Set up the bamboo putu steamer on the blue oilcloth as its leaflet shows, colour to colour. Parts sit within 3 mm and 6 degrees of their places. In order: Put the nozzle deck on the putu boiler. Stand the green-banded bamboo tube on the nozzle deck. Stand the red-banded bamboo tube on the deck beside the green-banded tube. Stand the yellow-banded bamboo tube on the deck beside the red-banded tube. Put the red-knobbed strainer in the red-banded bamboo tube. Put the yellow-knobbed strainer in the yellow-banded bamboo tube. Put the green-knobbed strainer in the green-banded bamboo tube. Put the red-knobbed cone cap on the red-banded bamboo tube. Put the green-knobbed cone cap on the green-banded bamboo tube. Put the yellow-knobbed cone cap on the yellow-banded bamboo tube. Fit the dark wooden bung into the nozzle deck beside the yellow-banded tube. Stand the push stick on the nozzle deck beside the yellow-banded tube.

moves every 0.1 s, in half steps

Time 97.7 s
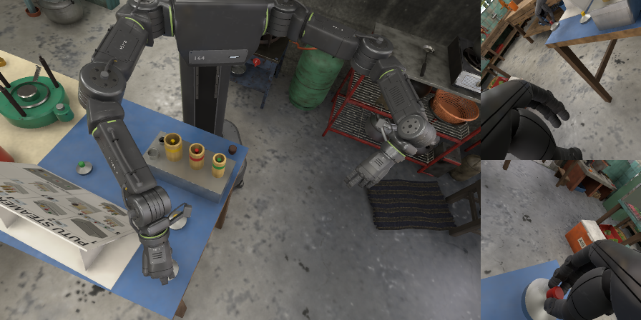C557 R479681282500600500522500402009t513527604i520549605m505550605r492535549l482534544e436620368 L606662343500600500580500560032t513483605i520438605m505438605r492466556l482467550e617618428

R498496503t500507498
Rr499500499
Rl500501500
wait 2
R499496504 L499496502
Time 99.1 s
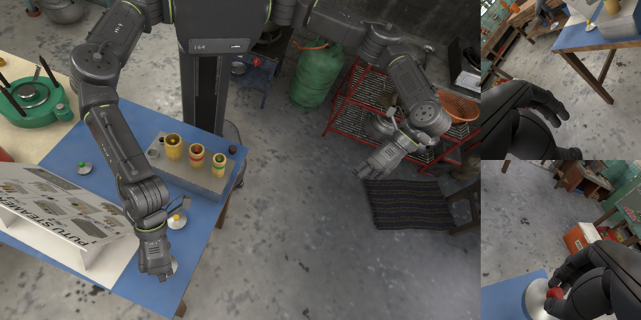C557 R479668282500600500522500402009t513527604i520549605m505550605r491535549l482535544e436609368 L606649343500600500580500560032t513483605i520438605m505438605r492466556l482467550e616608428

R499442504e506446499 L498442503e497444493
R498438503e506444499 L498438503e496442495
R498444503e506448499 L498442503e496446495
R498446503e506452499 L498444503e497448493
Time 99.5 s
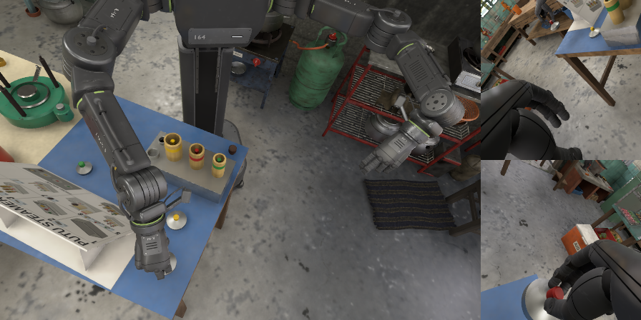C557 R479659282500600500522500402009t513527604i520549605m505550605r491535549l482535544e436599368 L606640343500600500580500560032t513483605i520438605m505438605r492466556l482467550e617598428

R499444504e506452499 L498444503e497448493
R498442503e506448499 L499442502e496444492
R498440503e506446499 L499440502e496442492
R498438503e506444499 L498438503e496440492
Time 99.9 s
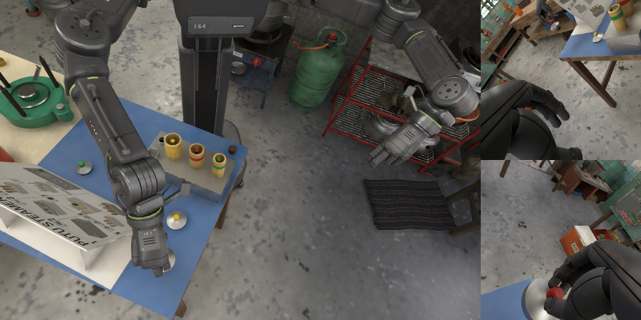C557 R479650282500600500522500402009t513527604i520549605m505550605r491535549l482535544e435591368 L606631343500600500580500560032t513483605i520438605m505438605r492466556l482467550e617590428

R499442504e506446499 L498442503e497444493
R499440504e506444499 L498440503e497442493
R499438504e506444499 L498440503e496440495
R498440503e506446499 L496440502e496442492
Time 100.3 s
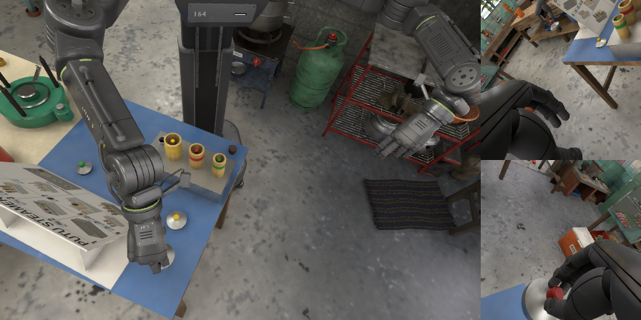C557 R479641282500600500522500402009t513527604i520549605m505550605r491535549l482535544e435582368 L606622343500600500580500560032t513483605i520438605m505438605r492466556l482467550e617581428

R498442503e506448499 L496442502e496444492
R498448503e508450498 L498448503e497444493
R498458503e508456498 L499458502e496452492
R499470504 L499470502
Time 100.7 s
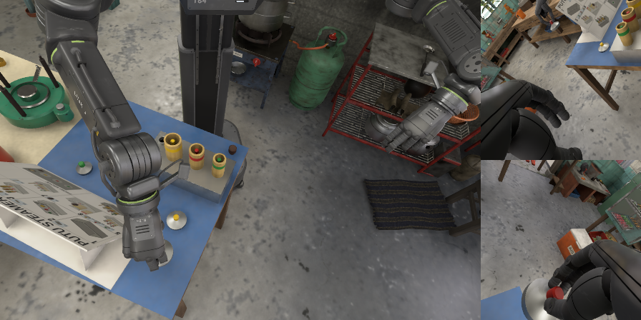C557 R479633282500600500522500402009t513527604i520549605m505550605r491535549l482535544e436573368 L606615343500600500580499560032t513483605i520438605m505438605r492466556l482467550e617572428

L499484502
R499492502
hold
hold
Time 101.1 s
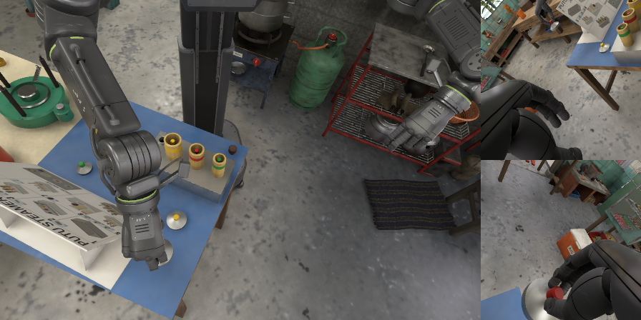C557 R479632282500600500522500402009t513527604i520549605m505550605r491535549l482535544e436571368 L606614342500600500580499560032t513483605i520438605m505438605r492466556l482467550e617570428

hold
hold
R501498520498496499500
R504502539498494499500
R508506566500488500500
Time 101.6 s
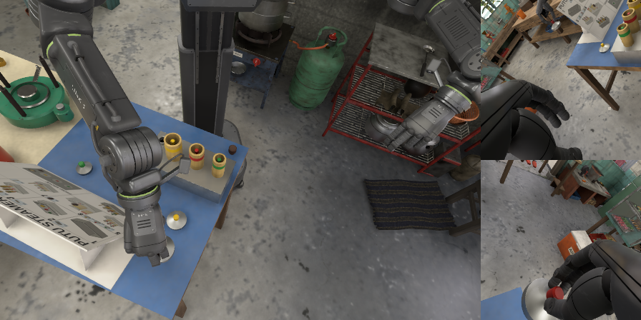C557 R480633285500600500524500403009t513527604i520549605m505550605r491535549l482535544e434570369 L606613342500600500580500560032t513483605i520438605m505438605r492466556l482467550e617570428

R511510593500484500500
R514512612500480500500e432470521
R516514628500476500500e434472522
R518514635501474498500
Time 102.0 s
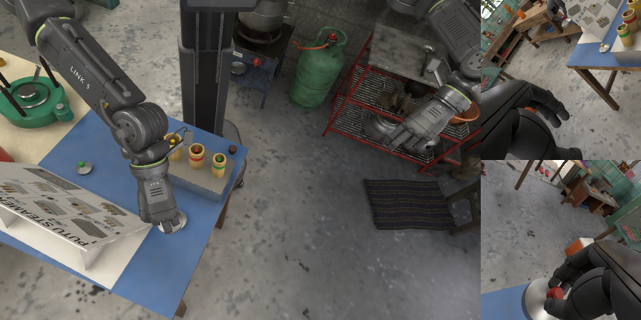C557 R482635301500600499534499406009t513528604i520549605m505550605r491535549l482535544e423566372 L606613343500600500580500560032t513483605i520438605m505438605r492466556l482467550e617570428

R519516640503474499500
R519518640503474499500
R519516640503474499500
R519518640501474498500e459504520
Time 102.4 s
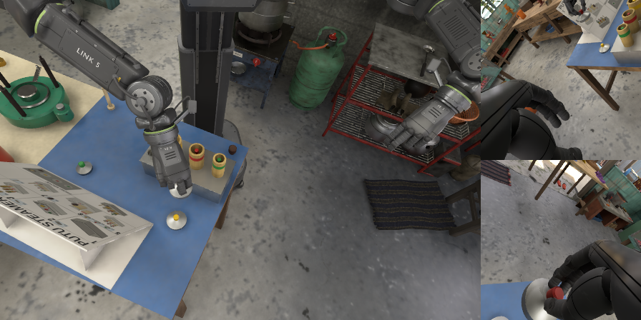C557 R486638322500600499547499412009t513528604i520549605m505550605r491535549l482535544e413565376 L606613342500600500580500560032t513483605i520438605m505438605r492466556l482467550e616570428

R521518639501472498500
R521520639500470500500
R520524636502468501500 L498498503
R519528627502470501500
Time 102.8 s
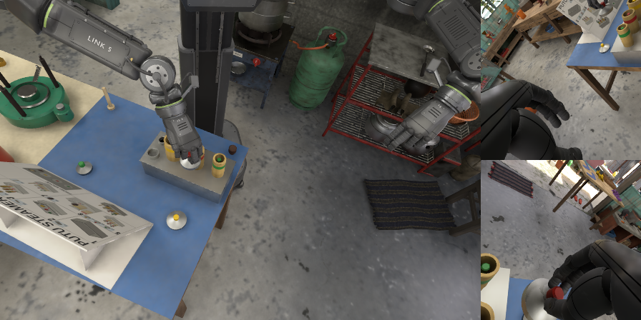C557 R489641343500600499560499420009t513528604i520549605m505550605r491535549l482535544e408567379 L606613343500600500580500560032t513483605i520438605m505438605r492466556l482467550e616570428

R516532611503476499500t501507498i499498500m499495498e493520503
R512534584503484499500e498520499
R507530556501488498500
R504522532
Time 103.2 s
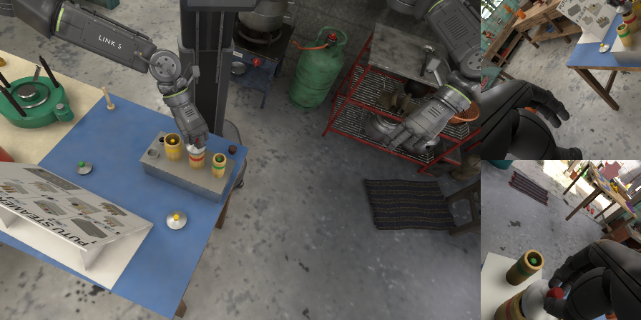C557 R491646356500600499567499426009t514528604i520550606m505550605r491535549l482535544e406570379 L606613343500600500580500560032t513483605i520438605m505438605r492466556l482467550e616570428

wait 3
R498500503
hold
hold
R497504501501500498500
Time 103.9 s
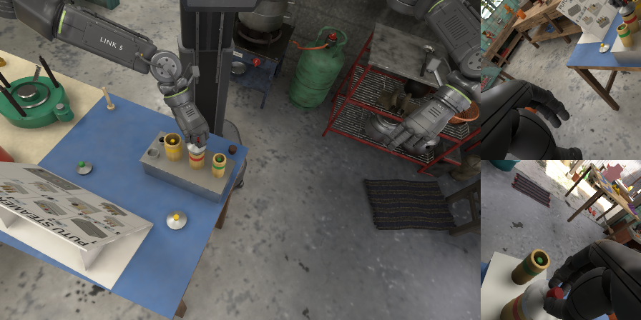C557 R491647357501600499568499427009t514528604i520550606m505550605r491535549l482535544e406571379 L606613343500600500580500560032t513483605i520438605m505438605r492466556l482467550e616570428

R497510501502500494500
R497518501
R497522501502500494500
R497524501t499507498i500497499m500496498
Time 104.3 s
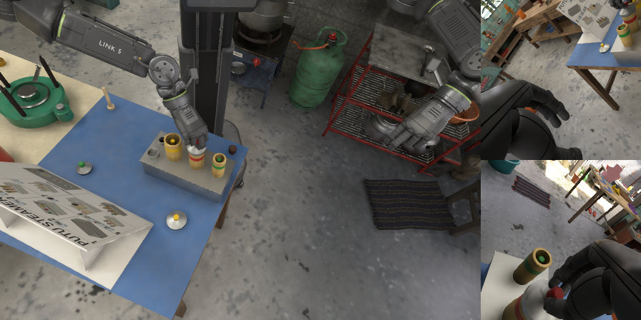C557 R491650356503600500568498427009t514528604i520550606m505550605r491535549l482535544e406573380 L606613343500600500580500560032t513483605i520438605m505438605r492466556l482467550e616570428

R499522502t499505499i500498499m500497499
Rt500502500i500499500m500499500
R499508502t501500500i500501500m500501500
Rt501499500i500502500m500501500
